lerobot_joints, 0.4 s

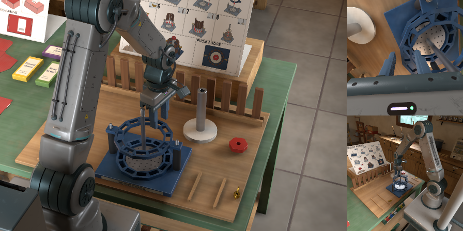R joints 2 25 -6 119 5 36 -86, 488 -56 139, 0 0 -100, -96 27 0, 39. Torso joints 545. Base. Camera -614 -482 1186, 71 25 -66, 33 -94 1
{"j1.pos": 2.4, "j2.pos": 25.2, "j3.pos": -6.1, "j4.pos": 118.9, "j5.pos": 4.7, "j6.pos": 36.3, "j7.pos": -85.8, "grip.pos": 35, "t1.pos": 544.8, "forward.pos": 0.0, "left.pos": 0.0, "turn_left.pos": 0.0}

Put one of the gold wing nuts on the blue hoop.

{"j1.pos": 5.2, "j2.pos": 25.0, "j3.pos": -13.0, "j4.pos": 110.7, "j5.pos": 7.9, "j6.pos": 45.2, "j7.pos": -77.5, "grip.pos": 35, "t1.pos": 545.0, "forward.pos": -0.1, "left.pos": 0.0, "turn_left.pos": 0.0}
